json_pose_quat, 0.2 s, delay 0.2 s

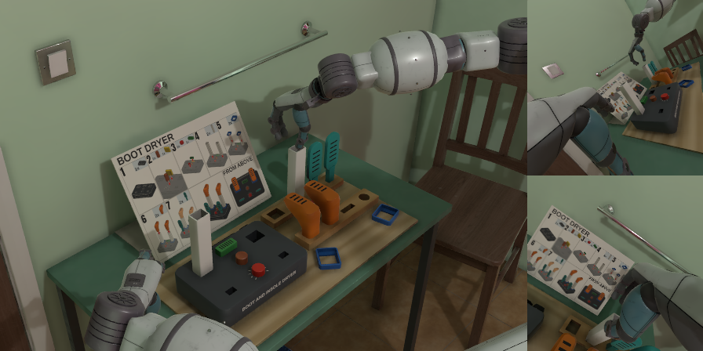R 830 -364 261, 5 -2 -100, 94 -34 5, 46, tips 22 25 153, 30 91 154, 6 91 154. L 867 247 213, 18 -38 -91, -38 82 -42, 119, tips 22 14 152, 30 -130 154, 6 -130 154. Base. Camera 271 1013 1183, 34 -74 -58, -91 -42 0
{"right": {"position": [0.830, -0.364, 0.261], "rotation": [0.022, 0.817, 0.576, 0.012], "gripper": 0.046, "thumb": [0.022, 0.025, 0.153], "index": [0.030, 0.091, 0.154], "middle": [0.006, 0.091, 0.154]}, "left": {"position": [0.867, 0.247, 0.213], "rotation": [0.048, -0.210, 0.954, -0.210], "gripper": 0.119, "thumb": [0.022, 0.014, 0.152], "index": [0.030, -0.130, 0.154], "middle": [0.006, -0.130, 0.154]}, "base": [0.000, 0.000, 0.000]}

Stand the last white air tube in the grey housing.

{"right": {"position": [0.823, -0.400, 0.222], "rotation": [0.021, 0.818, 0.575, 0.011], "middle": [0.006, 0.092, 0.154]}}
